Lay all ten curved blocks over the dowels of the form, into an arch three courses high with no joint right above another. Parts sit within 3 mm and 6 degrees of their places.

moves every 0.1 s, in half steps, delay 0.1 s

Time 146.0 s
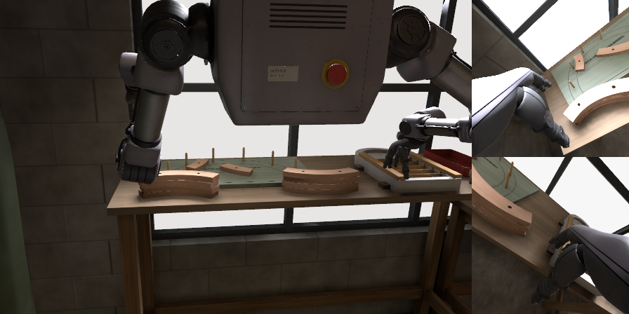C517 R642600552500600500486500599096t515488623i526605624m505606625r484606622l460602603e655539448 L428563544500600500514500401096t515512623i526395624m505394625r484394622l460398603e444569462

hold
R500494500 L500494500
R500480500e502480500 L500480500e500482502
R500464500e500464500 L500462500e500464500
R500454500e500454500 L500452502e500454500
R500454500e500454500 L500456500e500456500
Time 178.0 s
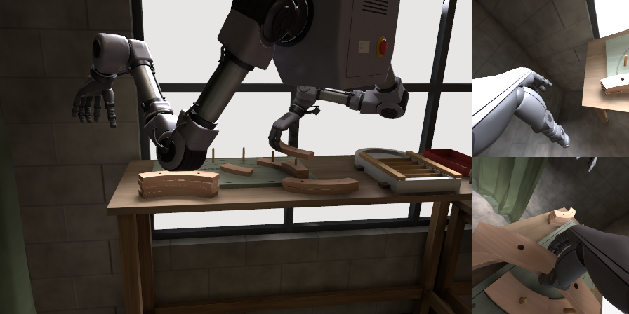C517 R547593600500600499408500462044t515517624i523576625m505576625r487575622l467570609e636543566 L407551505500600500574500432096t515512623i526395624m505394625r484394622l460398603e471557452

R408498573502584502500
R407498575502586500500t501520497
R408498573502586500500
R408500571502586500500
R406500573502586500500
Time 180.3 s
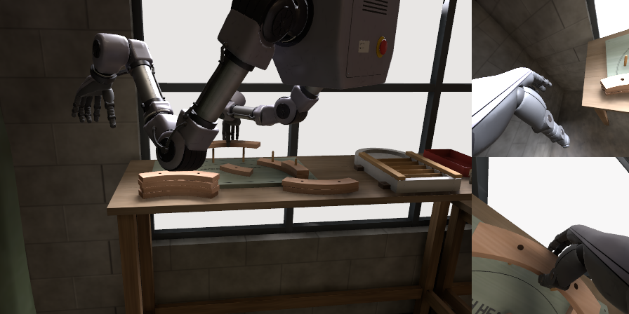C517 R491601645500600500484500599044t515516625i523575626m505576626r487575622l467570609e548550558 L407551505500600500574500432096t515512623i526395624m505394625r484394622l460398603e471557452

R500510500
R500512500t501514498i500493499r500499500
R500512500i500493499
Ri500493499
Ri500493499
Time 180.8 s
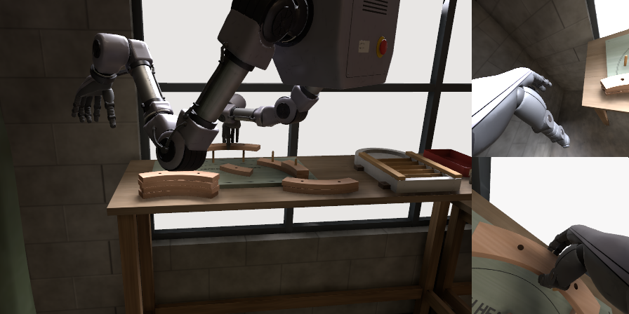C517 R491604645500600499482501598045t515516625i523576626m505576626r487575622l467570609e548550559 L407551505500600500574500432096t515512623i526395624m505394625r484394622l460398603e471557452

hold
hold
R500510500
R500520500
R500532500
R500542500
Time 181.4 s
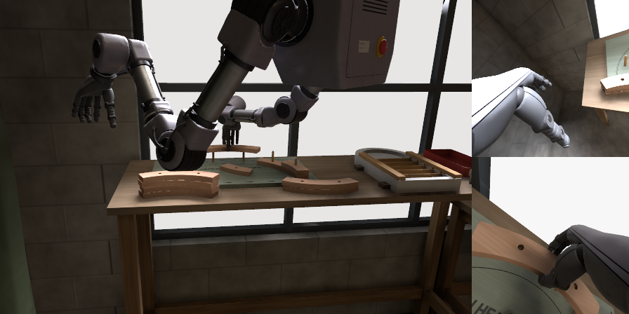C517 R491607645500600499483501598045t515516625i523576626m505576626r487575622l467570609e548549559 L407551505500600500574500432096t515512623i526395624m505394625r484394622l460398603e471557452

R500546500
R500544500t501511498i500495499m500496498
R500538500t500504500i500498500m500499500r500499500
R500528500t500499500i500501500m500501500r500501500
R500514500l500501500
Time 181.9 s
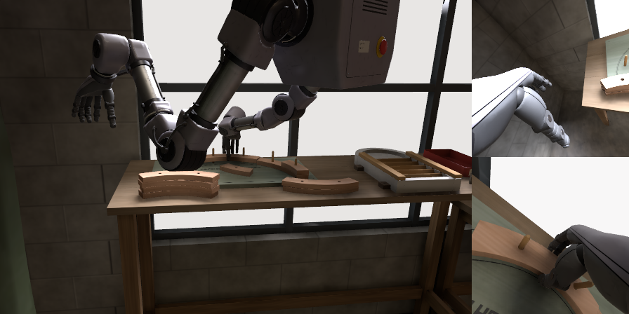C517 R491618645500600499482501598045t515516625i523576626m505576626r487575622l467570609e546547561 L407551505500600500574500432096t515512623i526395624m505394625r484394622l460398603e471557452

Rt500499500i500501500m500501500r500502500l500502500
Ri500501500m500501500
Rt500497500i500503500m500503500r500503500l499504500
Rt500495500i501506500m500507500r499507500l498508500
Rl498510500
Rt500498500
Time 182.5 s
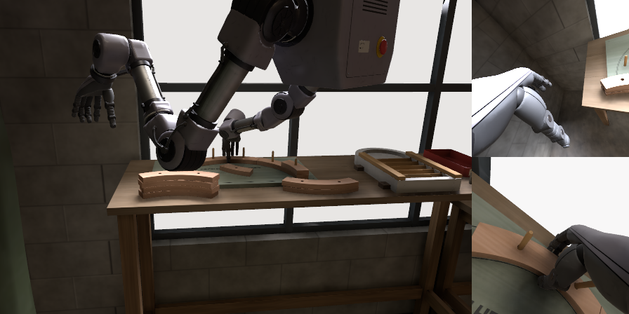C517 R491620645500600499483501598054t515512625i523580626m505580626r486580622l466575609e546546562 L407551505500600500574500432096t515512623i526395624m505394625r484394622l460398603e471557452

R500498500l499505500
R500484500
R500466500t500499500i500502500r500502500l499503500
R500438500t500496500i500505500m500504500r500505500
R502414500t500495500i501505500m500505500r500505500l499505500
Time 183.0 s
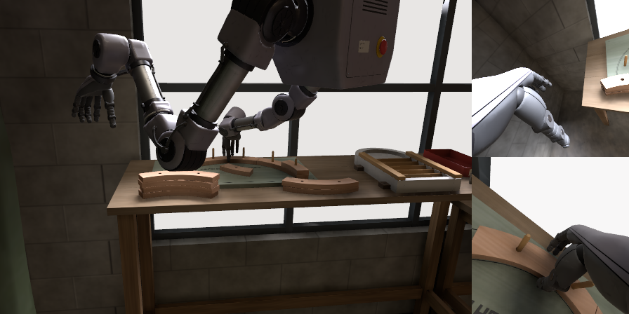C517 R491616645500600499483501598060t515509625i524584626m505584626r486584622l464584609e547548561 L407551505500600500574500432096t515512623i526395624m505394625r484394622l460398603e471557452

R516404487500484498500
R535408471500466498500
R562438451500444500500
R580466438500428500500
R590488428500416498500
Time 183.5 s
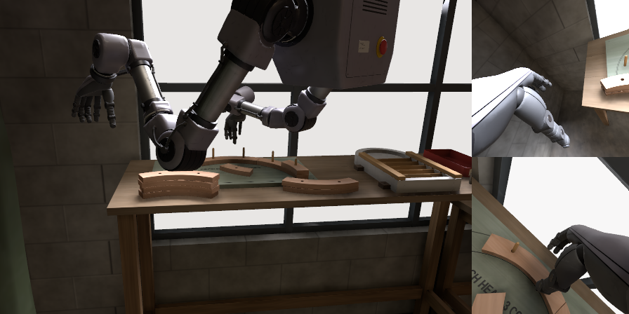C517 R498595640500600500462500592069t515505625i524589626m505589626r485589622l463589609e558557554 L407551505500600500574500432096t515512623i526395624m505394625r484394622l460398603e471557451

R590496426498414498500
R588500428498414500500
R588500428498416500500
R590500426498414500500
R590502426498414500500
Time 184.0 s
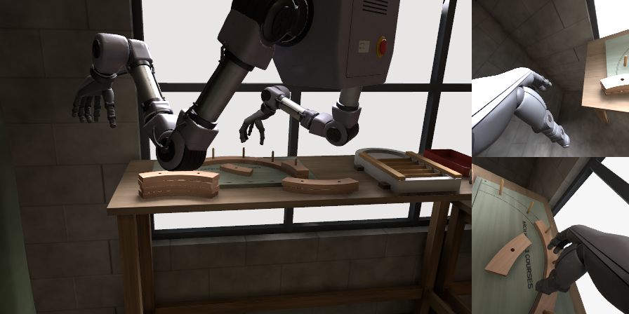C517 R521593620501600501409500541069t515505625i524589626m505589626r485589622l463589609e594564553 L407551505500600500574500432096t515512623i526395624m505394625r484394622l460398603e471557451

R588502430496416501500
R590502430496416501500
R590502430496418501500
R590502428498416498500
R590500428498414498500
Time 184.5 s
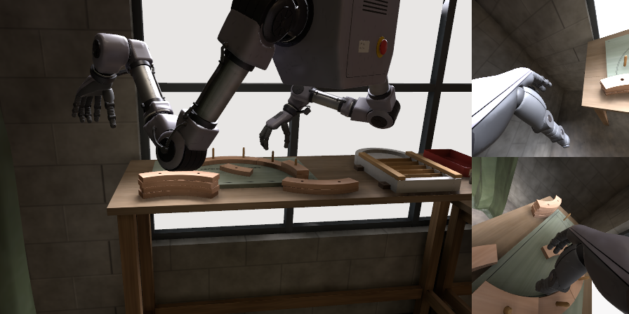C517 R543593601500600501406501466069t515505625i524589626m505589626r485589622l463589609e630549563 L407551505500600500574500432096t515512623i526395624m505394625r484394622l460398603e471557452

R589500432496418501500
R590502430496418499500
R591504432498418498500
R588516430498416498500
R587534432498420498500
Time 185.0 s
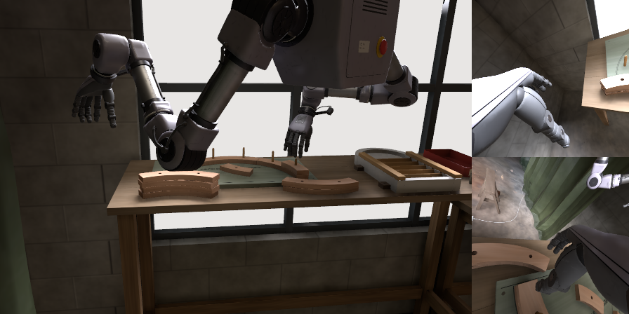C517 R566593581500600501456501410069t515505625i524589626m505589626r485589622l463589609e645532569 L407551505500600500574500432096t515512623i526395624m505394625r484394622l460398603e471557452

R571558444498434498500
R550576464500454498500
R526572479500476498500
R510556490500490498500
R504532499
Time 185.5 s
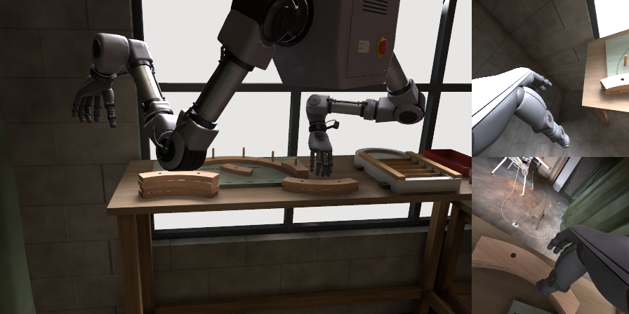C517 R582607568499600500506500400069t515505625i524589626m505589626r485589622l463589609e643546550 L407551504500600500574500432096t515512623i526395624m505394625r484394622l460398603e471557452

R502514500
hold
hold
hold
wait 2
R498514502500508500500t500501500i500498500m500497500r500498500l501496500
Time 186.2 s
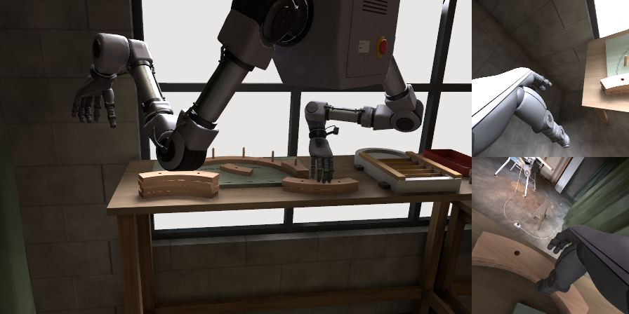C517 R582611568500600500507500400069t515505625i524589626m505589626r485589622l463589609e640550546 L407551505500600500574500432096t515512623i526395624m505394625r484394622l460398603e471557452

R499530504500512500500t500505500i500495500m500494500r501494500l501493500
R498538502500510500500t500508500i499492500m500491500r501491500l502491500
R498534500t500510500i499490500m500490500r501490500l502491500
R500520500t500510500i499490500m500494500r500495500l501495500
R500508500t500508500i500496500m500494500r500495500l501496500
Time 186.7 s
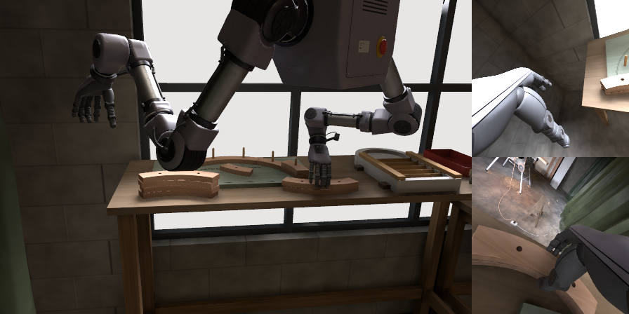C517 R582618569500600500501500400053t515512625i524580626m505580626r486580622l465579609e637553543 L407551505500600500574500432096t515512623i526395624m505394625r484394622l460398603e471557452

Rt500498499m500500499r500496500
Rt501513497i499491498m500495498r501493500l501495500
Rt502529492i499483496m500491497r500496499
Rt504541487i498478495m500488497r500494499
Rt504539488i498480495
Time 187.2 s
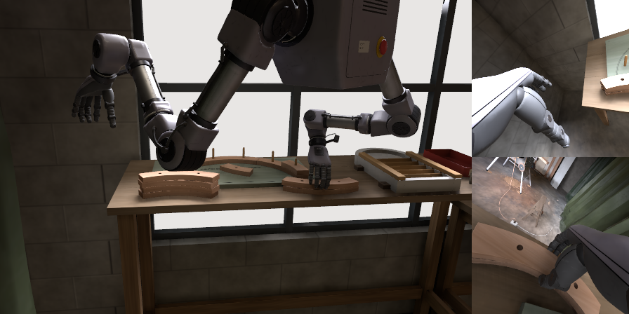C517 R582619569500600500501500400044t515516624i523575625m505576625r487574622l467572609e636554542 L407551505500600500574500432096t515512623i526395624m505394625r484394622l460398603e471557452

Rt503537489i498479495m500488497l500498500
R502498500t503531492i499482496m500489498r500495499
R502484500t502524494i499485497m500492498r500496499
R500462500t502519497i499489498m500493499r500497499l500499500
R498432502t501514498i499491499m500495499r500498499
R497408505500502500500t501511498i500493499m500496499r500499500
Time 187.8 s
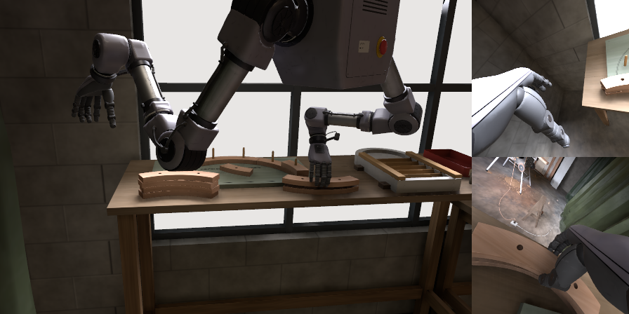C517 R582616569500600500501500400044t515517624i523575625m505575625r487574622l467570609e639551544 L407551505500600500574500432096t515512623i526395624m505394625r484394622l460398603e471557452

R489398516500518500500t500509499i500495500
R475406527500536500500t501510498i500494499
R455440541498558500500t501516498i499492499m500495499
R441472554498576500500t501520497i499490498r500498499
R434494562498586502500t501522496i499489498m500494499
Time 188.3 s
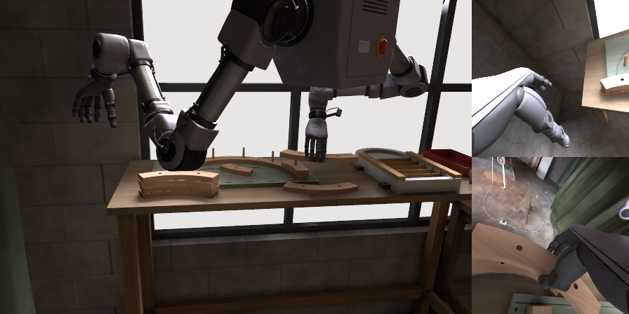C517 R577594574501600501478501403045t515515624i523575626m505575625r487574622l467569609e651523570 L407551505500600500574500432096t515512623i526395624m505394625r484394622l460398603e471557452

R437500565500588502500t501521496
R440502567500588502500t502519497i499490498
R443500564500586502500t502518497r500499500
R443500566502588502500t502517497i499491498
R445500562502584502500t501516498m500495499
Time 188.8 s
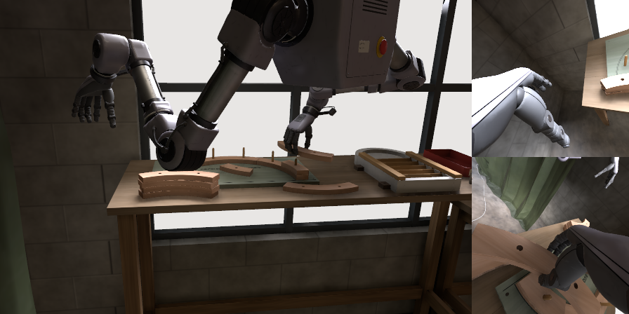C517 R562593590501600499416500446044t515516624i523575626m505575625r487575621l467569609e650520573 L407551505500600500574500432096t515512623i526395624m505394625r484394622l460398603e471557452

R447500561502584502500
R449500563502586502500t501517497
R453500562502586502500t502518497
R453500562502588502500
R453500562502586500500
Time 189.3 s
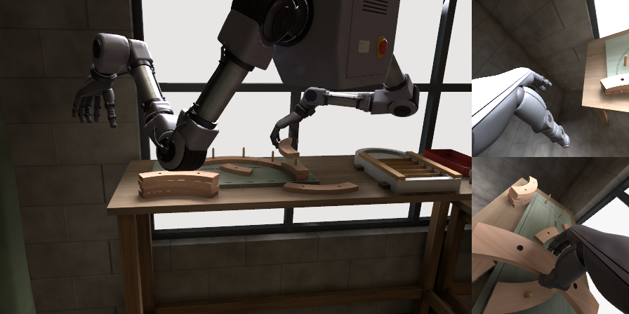C517 R549593606500600499402500520044t515516624i523575625m505575626r487575622l467569609e641543559 L407551505500600500574500432096t515512623i526395624m505394625r484394622l460398603e471557452

R455500562502586500500
R455498562502588500500
R458500559502588498500
R458500559502588498500
R458500559502586498500
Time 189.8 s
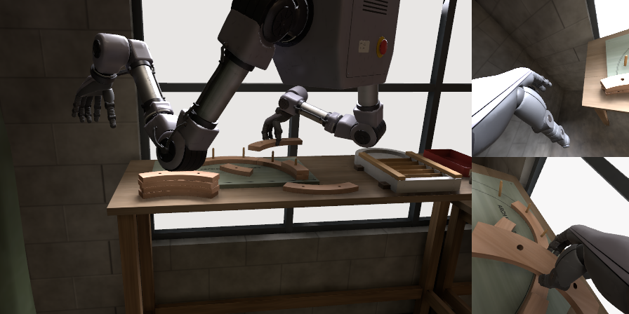C517 R538593622499600499443500583044t515516625i523575625m505575626r487575622l467569609e607565546 L407551505500600500574500432096t515512623i526395624m505394625r484394622l460398603e471557452

R460500559502586498500
R462502558502584498500
R464510554502578498500
R468522547502568498500
R479532530502546500500
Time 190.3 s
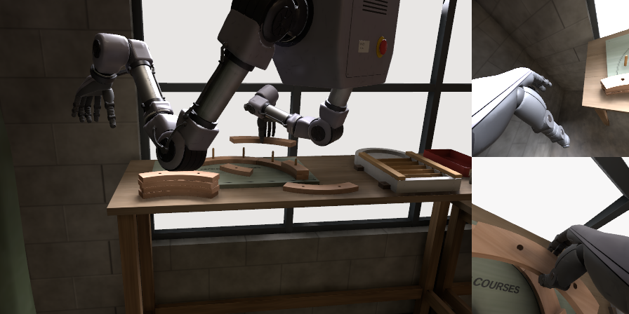C517 R528594637500600499515501599044t515516625i523575625m505575626r487575622l467569609e574564550 L407551505500600500574500432096t515512623i526395624m505394625r484394622l460398603e471557452

R490534514502522500500
R498524502
R498508500500502500500
R498500500
hold
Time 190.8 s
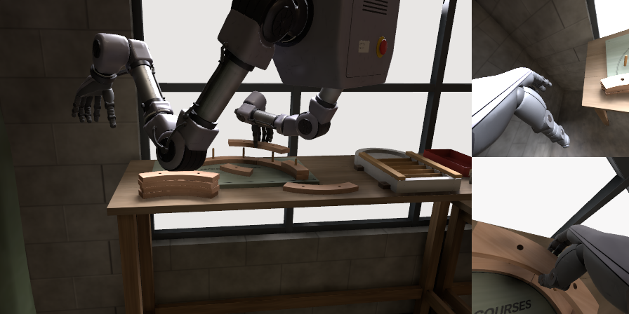C517 R526601642500600500536500593044t515516625i523575625m505575626r487575622l467569609e566561553 L407551505500600500574500432096t515512623i526395624m505394625r484394622l460398603e471557452

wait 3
R500502500
R500506502495498497500
R500508502
R500508502498498498500
R502512500
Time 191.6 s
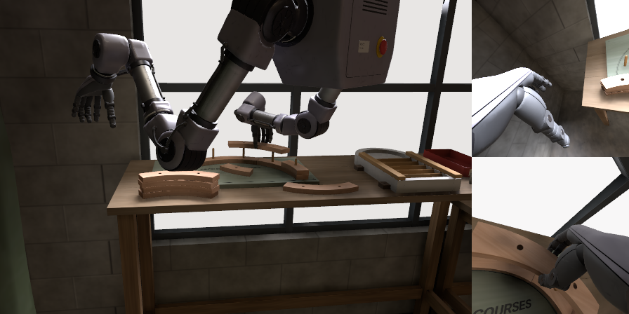C517 R525602642501600498535501593044t515516625i523575625m505575626r487575622l467569609e565560554 L407551505500600500574500432096t515512623i526395624m505394625r484394622l460398603e471557452

R502512500
R500510500
hold
hold
hold
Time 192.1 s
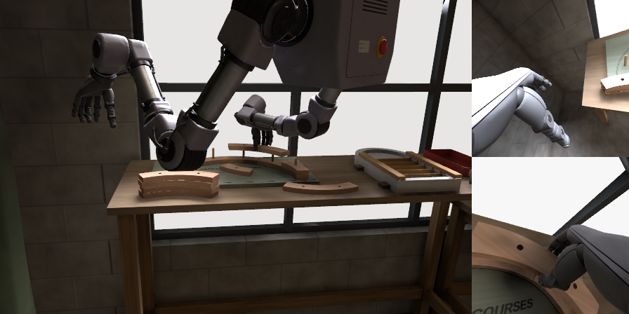C517 R526605642501600498535502594044t515516625i523575625m505575626r487575622l467569609e566560554 L407551505500600500574500432096t515512623i526395624m505394625r484394622l460398603e471557452

R500510500
R500522500t501517497m500494498
R500534500
R500540500t501513498i500493499m500495499
R500536500t500504500i500498500m500499500r500499500
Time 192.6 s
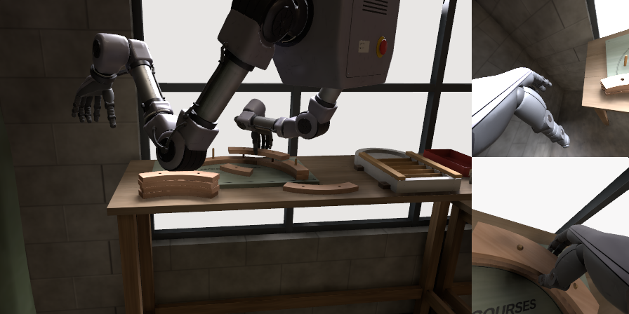C517 R526610642501600498535502594044t515516625i523575625m505575625r487575622l467569609e566560554 L407551505500600500574500432096t515512623i526395624m505394625r484394622l460398603e471557452

R498526500t500499500i500501500m500501500r500501500
R498512500l500501500
R500504500i500501500m500501500r500502500l500502500
Rt500499500i500501500m500501500r500502500
Rt500497500i500503500m500503500r500503500l499504500
Rt500494500i501506500m500507500r499507500l498508500
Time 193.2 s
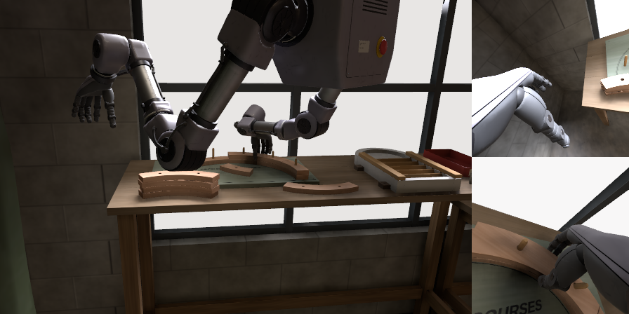C517 R526615642501600498535502594049t515513625i523577625m505577626r487577622l467571609e565560554 L407551505500600500574500432096t515512623i526395624m505394625r484394622l460398603e471557452

Rt500496500i501506500l498511500
Rl499507500
R500496500l499505500
R500480500t500501500
R500458500t500499500i500502500m500502500r500503500l499504500
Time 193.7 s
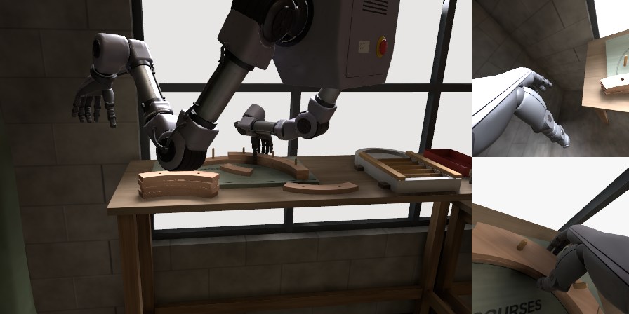C517 R526614642501600498535502594060t515509625i524583625m505584625r486583622l464583609e565560554 L407551505500600500574500432096t515512623i526395624m505394625r484394622l460398603e471557452

R500432500t500495500i501506500m500506500r499506500l499503500
R508416488500498500500m500505500
R533422459500492500500
R557446428500488500500
R572470407500484500500
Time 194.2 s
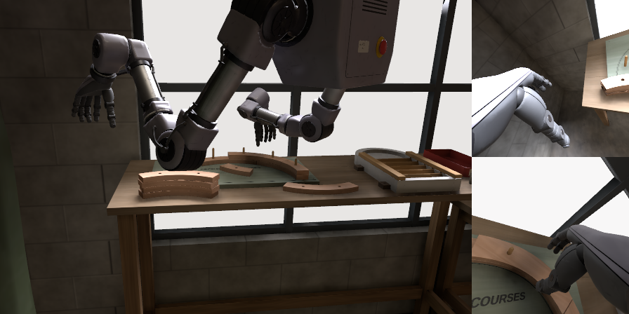C517 R530596636501600499532501595070t515505625i524589625m505589625r485589622l464586609e569562551 L407551505500600500574500432096t515512623i526395624m505394625r484394622l460398603e471557452

R574486400500484500500
R574496400500484500500
R576500398500482500500
R576502398498482500500
R578502397498484500500
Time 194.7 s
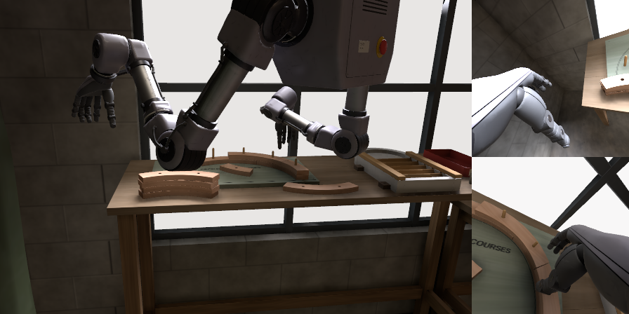C517 R549593610501600500517500599070t515504625i524589625m505589625r485589622l464586609e591569528 L407551505500600500574500432096t515512623i526395624m505394625r484394622l460398603e471557452

R575502402500484500500
R576504400500482500500
R574510400500484500500
R573522404500484500500
R567544412500486500500
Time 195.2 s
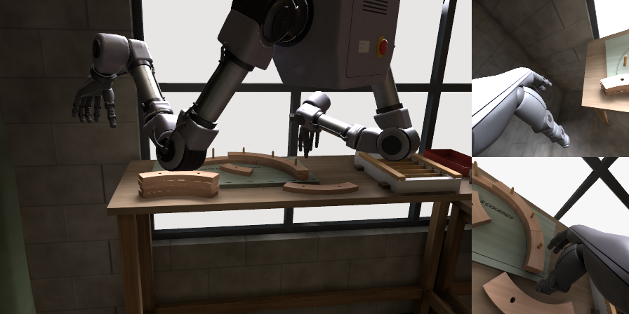C517 R569594584500600500502500600070t515504625i524589625m505589625r485589622l464586609e615562498 L407551505500600500574500432096t515512623i526395624m505394625r484394622l460398603e471557452

R559566426498488500500
R540584445498490500500
R523584469
R508566488500498502500
R504544497
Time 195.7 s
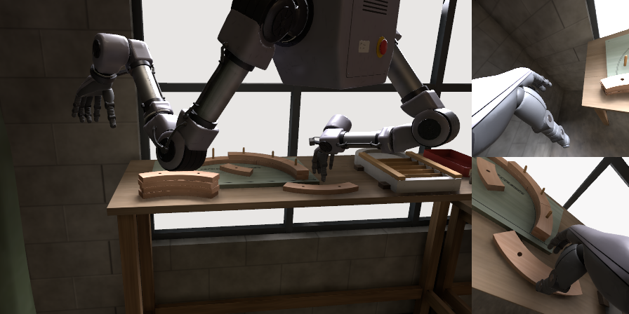C517 R580612569500600500493500600070t515504625i524589625m505589625r485589622l464586609e630547481 L407551505500600500574500432096t515512623i526395624m505394625r484394622l460398603e471557452

R502520500
R500506500
hold
hold
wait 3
R504514501t500502500i500498500m500498500r500497500l500498500
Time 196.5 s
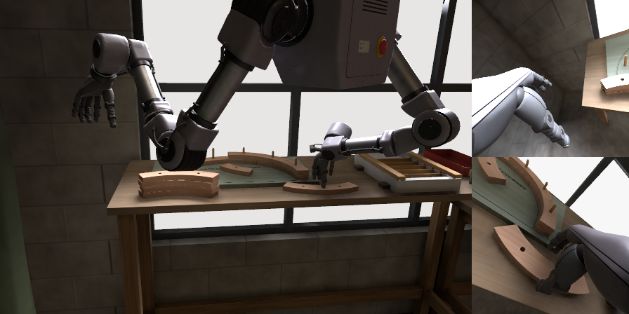C517 R580616569500600500493500600070t515504625i524589625m505589625r485589622l464586609e630547482 L407551505500600500574500432096t515512623i526395624m505394625r484394622l460398603e471557452

R508530500500502500500t500505500i499494500m500494500r501494500l501494500
R506536501t500508500i499491500m500491500r501491500l502492500
R502534500t500510500i499490500m500489500r501490500l502491500
R500522500t500510500i499490500m500495500r500495500l501496500
Rt500504500i500495500m500495500r500495500l501497500
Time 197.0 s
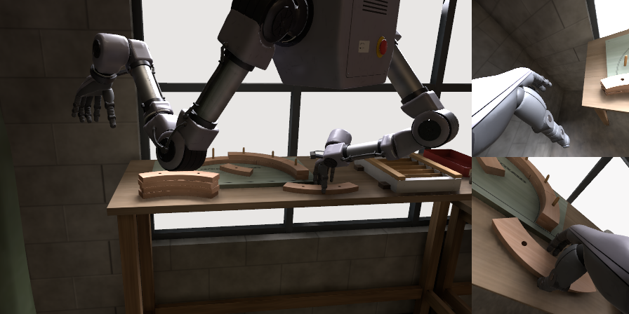C517 R581623569500600500494500600053t515512625i524580625m505580626r486580622l466578610e631548484 L407551505500600500574500432096t515512623i526395624m505394625r484394622l460398603e471557452

Ri500499500m500499500r500495500l501497500
Rt502518497i499492499m500495499r501494500
Rt503534491i499483496m500491497r500496499
Rt504542487i498479495m500489497r500494499
Rt503537488i499481495m500491497
Rt503536489i498479495m500488497r500495499l501497500
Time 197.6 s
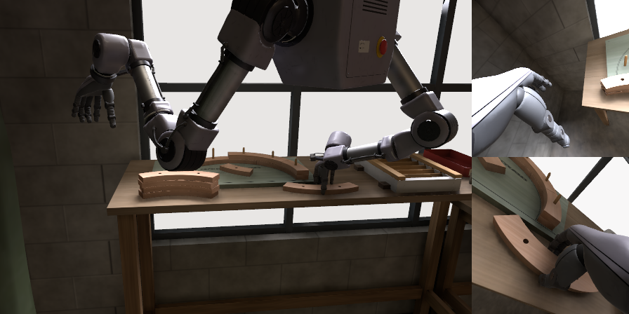C517 R581624569500600500494500600044t515517624i523576625m505575625r487576622l466573610e631549484 L407551505500600500574500432096t515512623i526395624m505394625r484394622l460398603e471557452

R500496502t503529492i499483496m500490498l501496500
R500482502t502524495i499486498m500492499r500496499l500499500
R500462500t502519496i499489498m500494499r500497500
R498432500t501515498i499491499m500495499r500498500
R498404500t501512498i500493499m500496499
R497384505500496500500t500511499
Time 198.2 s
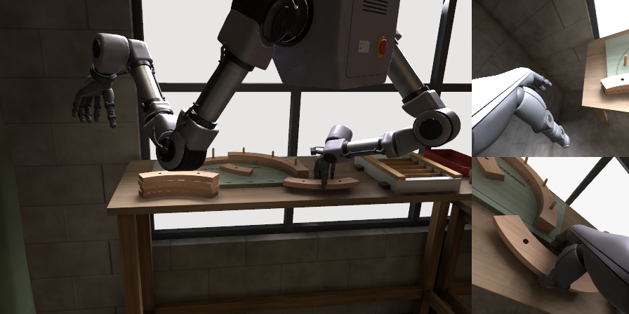C517 R581616569500600500494500600045t515516624i523576625m505575626r487576622l467572610e632547483 L407551505500600500574500432096t515512623i526395624m505394625r484394622l460398603e471557452

R490384510500486500500t501515498i499492499
R468416526500458500500t501520496i499490498m500494498l500499500
R448460545500430500500t502523496i499489498r500497499
R440484558500414500500i499488498
R442496560500414500500t502523496
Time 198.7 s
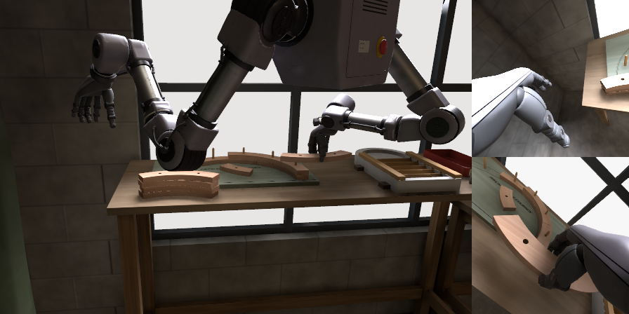C517 R575594574500600500466500594045t515515624i523575625m505575625r487576622l467571610e640547492 L407551504500600500574500432096t515512623i526395624m505394625r484394622l460398603e471557452

R449500561500416500500m500493499l500499500
R453500562500418500500
R460500567500416500500t501521496m500494499
R463502570498416502500
R470500575498418502500t501519496i499490498r500498500l500499500
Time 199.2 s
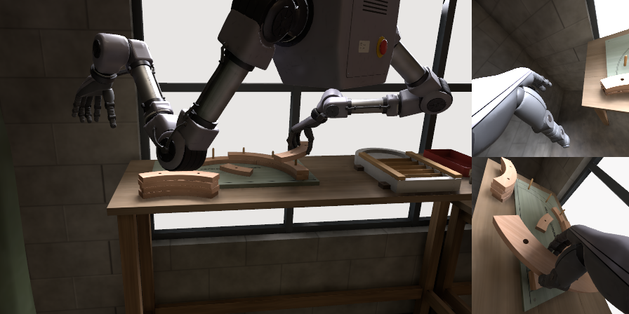C517 R562593589501600500410501543045t515516624i523576626m505575626r487576622l467571610e657532547 L407551505500600500574500432096t515512623i526395624m505394625r484394622l460398603e471557452

R476500578500422500500t501518497
R481498581502422500500
R483498579500420502500l500499500
R485504578498420502500t502519496
R487516572498426502500
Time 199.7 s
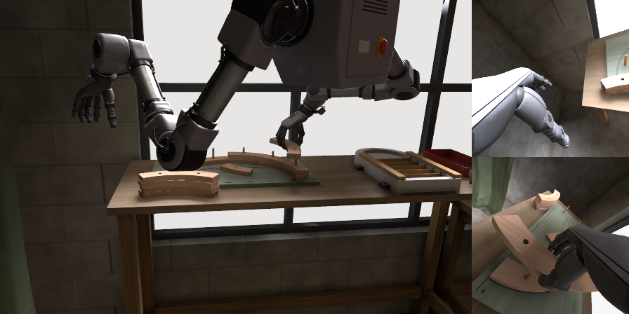C517 R556594609501600501404501472045t514515624i523575625m505575626r487577622l467570610e643530572 L407551505500600500574500432096t515512623i526395624m505394625r484394622l460398603e471557452

R493530546500448500500
R496538521500474500500t502521496i499489498r500497499
R501532506500492498500
R500514502
hold
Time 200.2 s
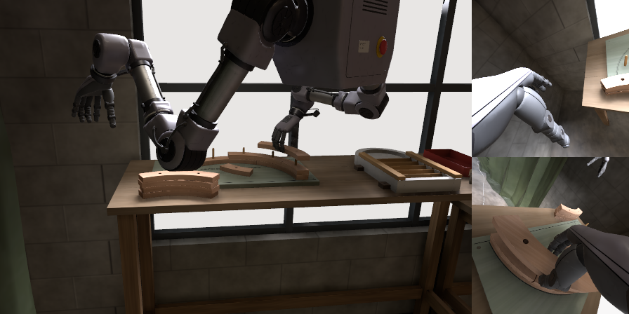C517 R554600619499600499422499437045t514516624i523575625m505575626r487576622l467569610e621545575 L407551504500600500574500432096t515512623i526395624m505394625r484394622l460398603e471557452

hold
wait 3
R500500500
R500504500
R500508498500500502500
R500510498
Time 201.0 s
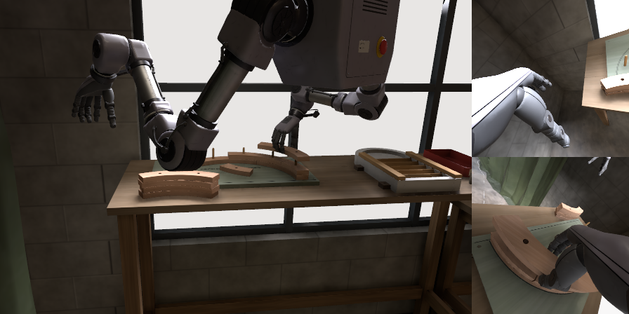C517 R554601619500600500422500437045t514516624i523575625m505575626r487576621l467569610e620546574 L407551505500600500574500432096t515512623i526395624m505394625r484394622l460398603e471557452

R500510500
R500510500
R500510500
R500512500
hold
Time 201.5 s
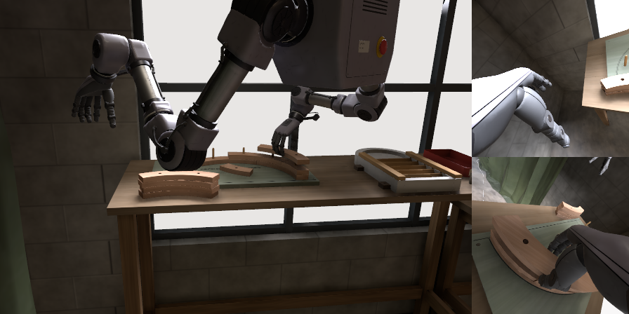C517 R554604619499600500422499437045t514516624i523575625m505575626r487577621l467569610e620547573 L407551505500600500574500432096t515512623i526395624m505394625r484394622l460398603e471557452

hold
hold
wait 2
R500508500
R500518500t502516498i500492499m500495499r500498500
R500524500t500505500i500497500m500498500r500499500
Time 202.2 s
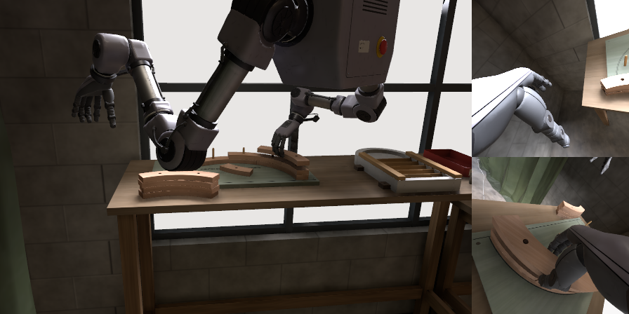C517 R554605619499600500422499437045t514516624i523575625m505575626r487577621l467569610e619548573 L407551505500600500574500432096t515512623i526395624m505394625r484394622l460398603e471557452

R500522502t500499500i500501500m500501500r500501500
R500512500l500501500
R500504500i500501500m500501500r500501500l500502500
Rt500499500i500501500m500501500r500501500
Rt500497500i500503500m500503500r500503500l499504500
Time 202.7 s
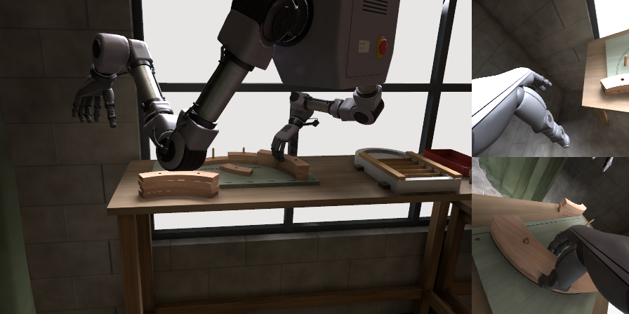C517 R554610619499600500422499437049t514513624i523578626m505577626r486578622l467570610e617550572 L407551505500600500574500432096t515512623i526395624m505394625r484394622l460398603e471557452

Rt500494500i501506500m500508500r499506500l498509500
Rt500496500l498511500
Rt500499500m500504499l497513499
R500498500l499506500
R500484500t501498500i500504500m500503500r500503500l499505500
R500468502t501495500i501506500m500505500r500505500l499504500
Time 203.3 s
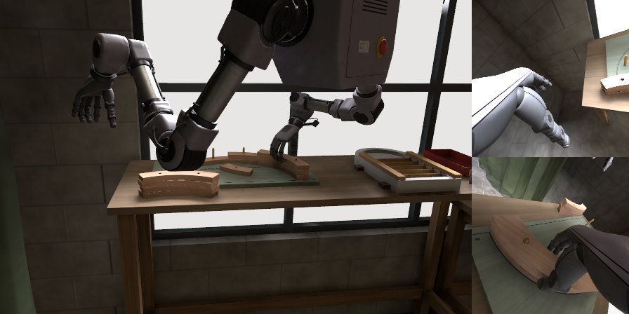C517 R554610619499600500422499437059t514509624i524583626m505584625r486584622l464585609e616550572 L407551505500600500574500432096t515512623i526395624m505394625r484394622l460398603e471557452

R500446502
R500432500500500498500t500497500i500502500r500503500
R500438500
R500454500
R500474500
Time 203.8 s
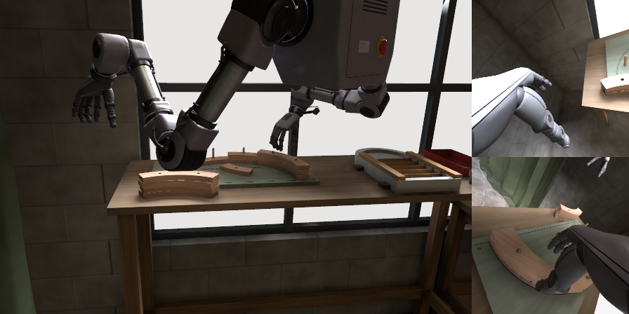C517 R554596619500600500422500437070t515505624i524589626m505589625r485589622l463589609e623544576 L407551505500600500574500432096t515512623i526395624m505394625r484394622l460398603e471557452

hold
hold
hold
B500500502
B497499510
